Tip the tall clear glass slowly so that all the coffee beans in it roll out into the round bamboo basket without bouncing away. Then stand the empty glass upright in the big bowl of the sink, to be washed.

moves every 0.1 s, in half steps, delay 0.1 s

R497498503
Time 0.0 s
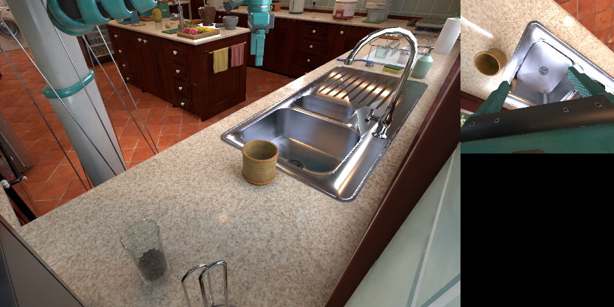C537 R521556449500600500495500600110e468498438

R507506493503502494500
R519518479510506487500
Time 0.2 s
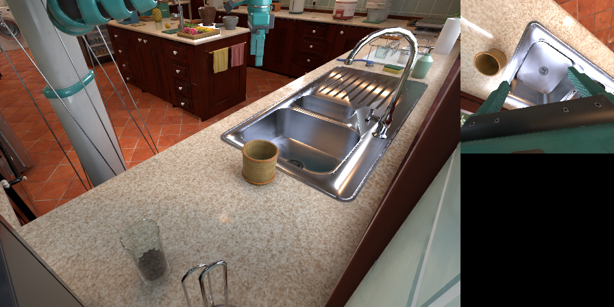C537 R522557448501600501496499600110e468499437

R526526461514510483500
R531530451517512478500
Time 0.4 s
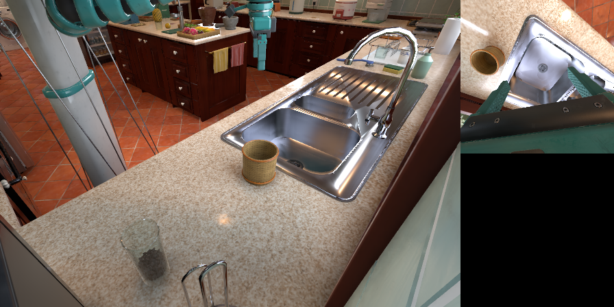C537 R525560444507600506499494600110e467502433

R532530447517512475500
R527524444516512473500
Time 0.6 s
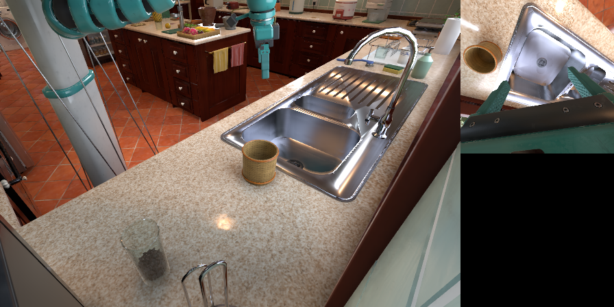C537 R529563438515598512503488599110e464507427

R519520442513510473500e483614480
R518520430515514472500e479612481
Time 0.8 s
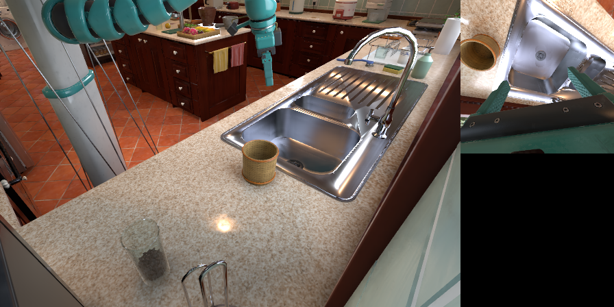C537 R531564434523596515504483599110e463515425

R517522411516518468500e469598468
R508520395515518466500e460582458
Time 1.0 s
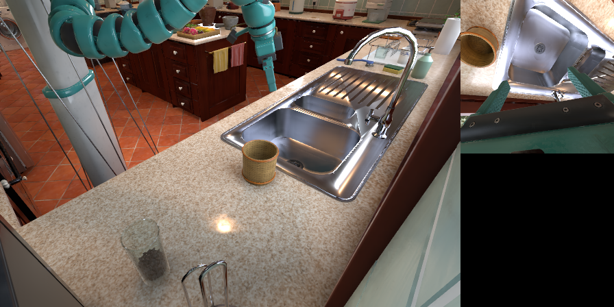C537 R533567425534592519508477597110e460525422

R498510391512516466500
R491500395509516466500
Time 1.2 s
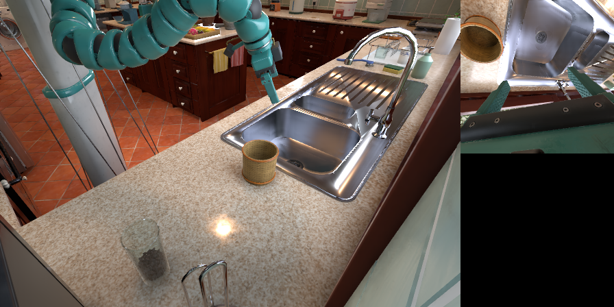C537 R533568413546586521510471595110e455532417

R481498399508516470500e468564473
R474496400505516473500e479566476
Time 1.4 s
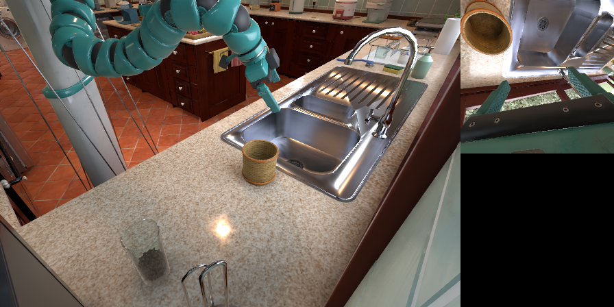C537 R532567403557580521512467594110e451538414

R465500400502516476500
R458496399499516476500
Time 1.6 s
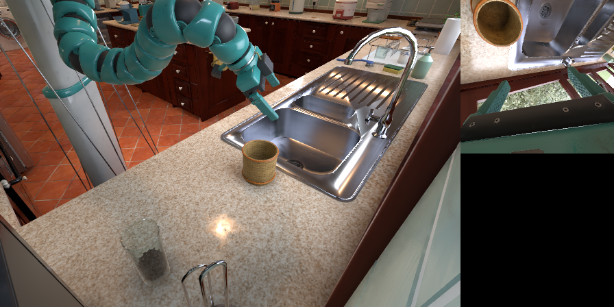C537 R528568392565574518514465592110e449545411

R450490399499516476500
R444492404499514479500
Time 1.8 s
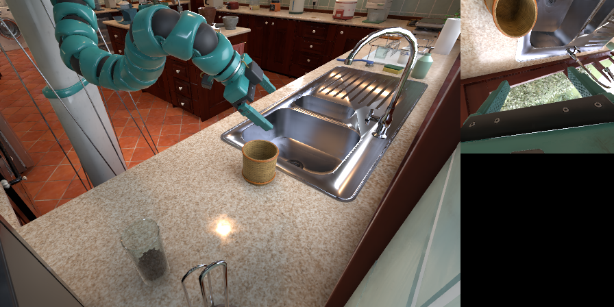C537 R523567381572568514517464592110e444548407

R438494404496516482500e441524459
R432494410495516483500
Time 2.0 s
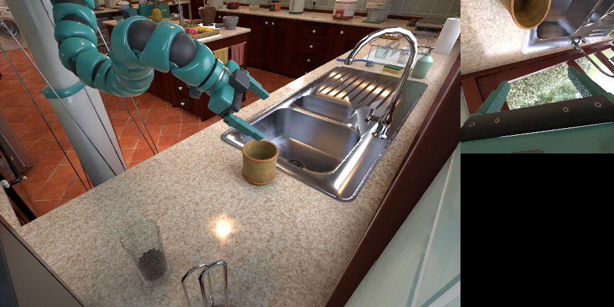C537 R517566370577563509519463591110e438551403

R427494415495514483500
R424496418495514486500
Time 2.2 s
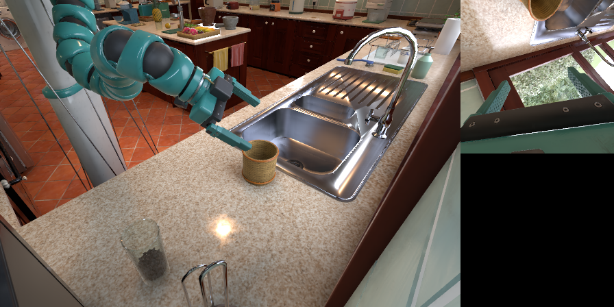C537 R510566361581558504522464591110e432554400

R419502422493516487500
R414504425490516490500
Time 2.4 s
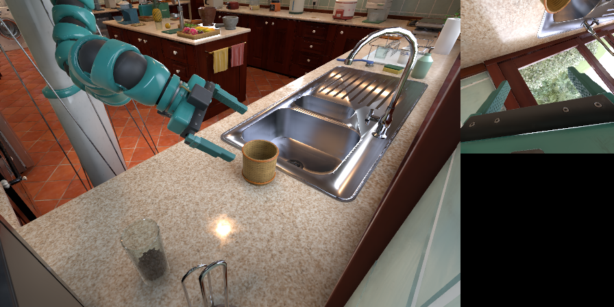C537 R501566352584555498525465590110e426557397

R411504430490516493500
R407508432490516496500
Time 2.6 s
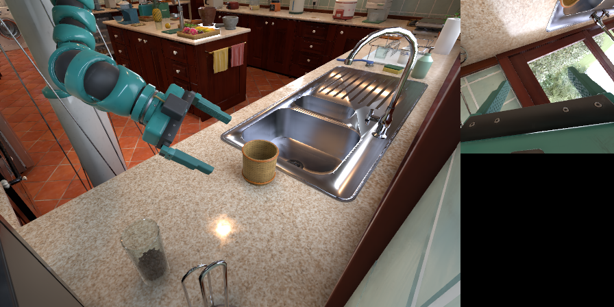C537 R492567344585552491530467590110e420560395

R405516442489516497500
R401524449487518498500
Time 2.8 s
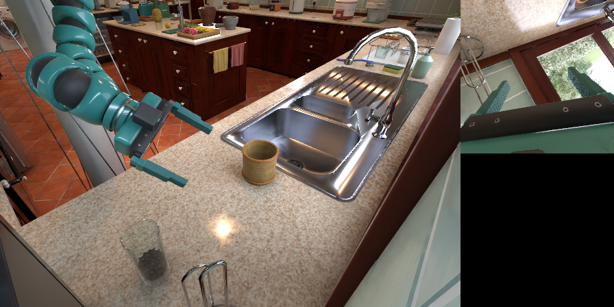C537 R482568337585551484535470589110e415564394

R399530456486518503500
R400540463486518505500
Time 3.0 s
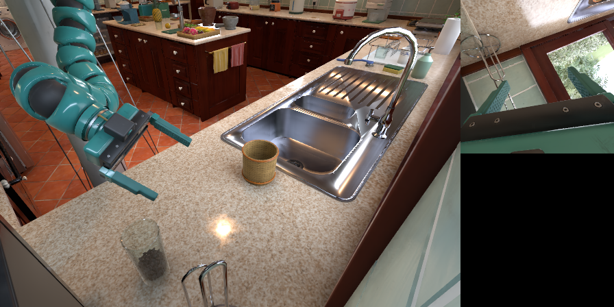C537 R471572332583550476541475588110e410568395

R400550474484520510500
R406564485483520514500
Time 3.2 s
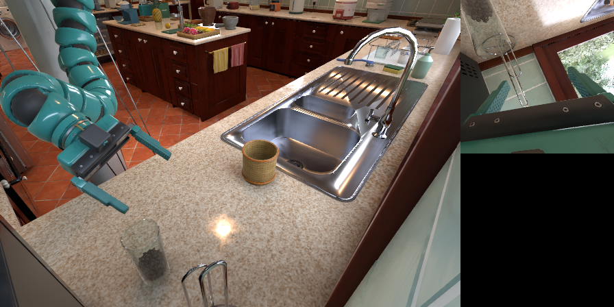C537 R460577329580551467548481586110e405574397

R421572498484520518500
R438576507488518520500
